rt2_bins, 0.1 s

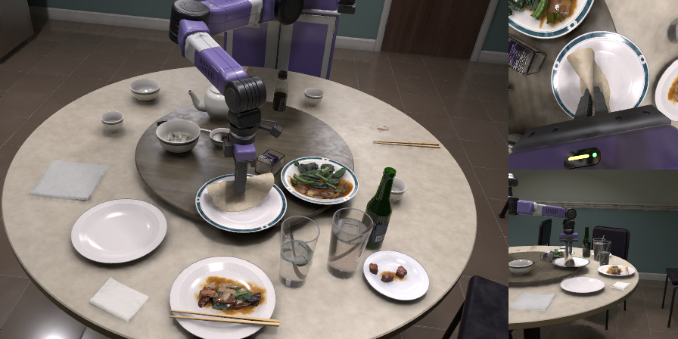R 903 -40 58, 0 0 -100, 96 29 0, 8. Camera 1874 44 822, -81 -4 -59, -10 99 6

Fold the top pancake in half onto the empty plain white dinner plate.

0 128 128 131 128 128 128 203
